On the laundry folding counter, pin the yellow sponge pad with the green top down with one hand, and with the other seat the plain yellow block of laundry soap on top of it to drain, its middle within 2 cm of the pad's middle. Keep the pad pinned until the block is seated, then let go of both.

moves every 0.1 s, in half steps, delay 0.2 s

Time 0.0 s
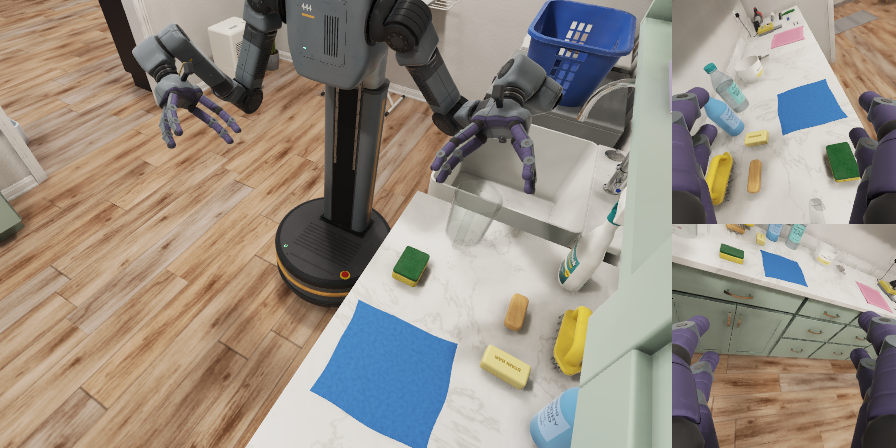C546 R421638456558542430443459428151t522413676i522587676m478587676r478413676e420677580 L575619399458537417422533554151t522588676i522412676m478412676r478588676e601665533

hold
Rt500509504i500496502m500496502r500504502
Rt500544512i500478508m500478508r500522508
Rt500582508i500451512m500451512r500549512
Rt500606488i500440510m500440510r500560510
Rt500591472i500445503m500445503r500555503
Rt500552475i500466499m500466499r500534499
Rt500523485i500491499m500489499r500511499
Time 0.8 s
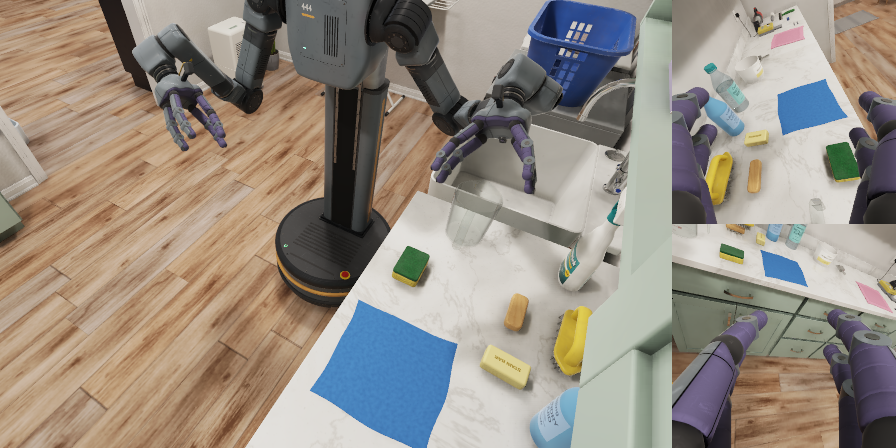C546 R421638456558542430443459428010t522510681i522539689m478539689r478461689e420677580 L576619399458537417422533554151t522588676i522412676m478412676r478588676e601665533

Rt498519486i500489500m500498499r500502499
Rt494506494i500468487m500494490r500506490
Rt485488501i500467469m500491469r500509469
Rt481475502i500475448m500498449r500502449
Rt484474503i500483451m500505455r500495455
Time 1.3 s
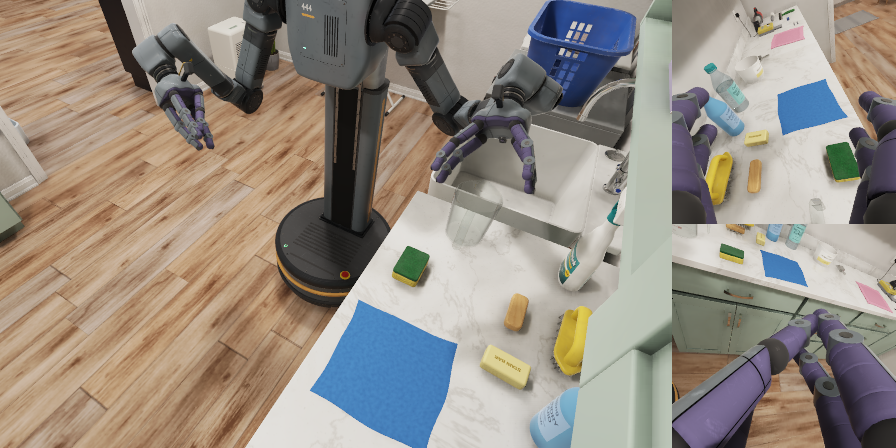C546 R421638456558542430443459428000t519525673i522534688m478510682r478490682e420677580 L575619399458537417422533554151t522588676i522412676m478412676r478588676e601665533

Rt495487500i500497468
Rt497493500i500505488
Ri500502494m500502496r500498496
Rt499498500m500501498r500499498 Lt500499500i500501500m500501500r500499500
R514494494t500501500i500499497 L502506494t500491500i500509500m500509500r500491500
